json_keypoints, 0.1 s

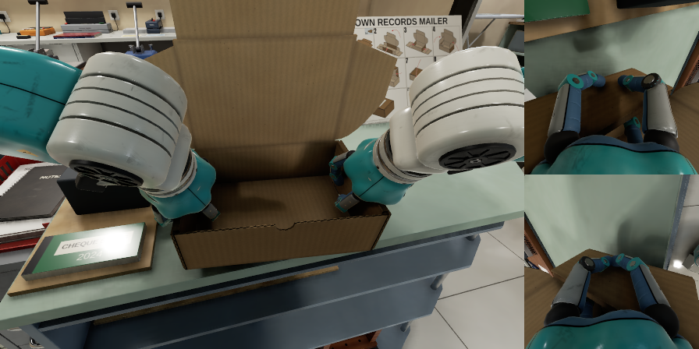R 469 -130 806, 58 7 -81, -64 65 -41, 12, tips 0 -6 123, 6 0 123, 0 19 123, -21 0 123. L 442 109 805, 58 5 -81, 50 77 41, 20, tips 0 21 121, 21 0 121, 0 -13 118, -6 0 121. Base. Head 1 35. Camera 165 2 1049, 81 2 -58, 3 -100 0
{"right": {"points": [399.2, -138.1, 902.8, 479.4, -140.1, 812.1, 459.0, -119.3, 799.2], "thumb": [0.0, -6.5, 122.7], "index": [6.2, 0.0, 122.9], "middle": [0.0, 18.7, 122.9], "ring": [-20.7, 0.0, 123.2]}, "left": {"points": [372.2, 102.7, 902.6, 452.2, 124.7, 813.6, 432.1, 93.7, 797.1], "thumb": [0.0, 20.8, 120.9], "index": [20.9, 0.0, 120.8], "middle": [0.0, -13.0, 118.1], "ring": [-5.6, 0.0, 120.9]}, "base": [0.0, 0.0, 0.000], "head": [0.025, 0.619]}

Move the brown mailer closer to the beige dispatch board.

{"right": {"points": [401.8, -137.1, 899.4, 478.3, -137.2, 806.4, 465.5, -123.4, 798.1], "thumb": [0.0, 1.4, 117.6], "index": [-11.7, 0.0, 110.9], "middle": [4.0, 7.7, 117.8], "ring": [-9.7, 0.0, 119.2]}, "left": {"points": [379.8, 103.4, 900.8, 459.2, 122.8, 811.0, 440.5, 94.9, 796.0], "thumb": [0.0, 17.2, 120.0], "index": [19.7, -1.0, 120.5], "middle": [0.0, -12.7, 118.4], "ring": [3.0, -0.5, 115.3]}, "base": [2.6, 0.0, 0.000]}
